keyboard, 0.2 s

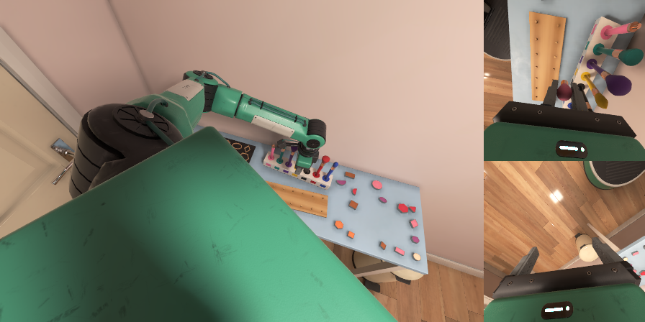R 623 607 -293, 0 100 0, -62 0 79, 110. L 223 714 427, 0 100 0, 30 0 95, 26. Base. Head 52 57. Camera 862, 0 84 54, 100 0 0

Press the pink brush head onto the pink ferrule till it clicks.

L> a33 r31 w33 e2 x26
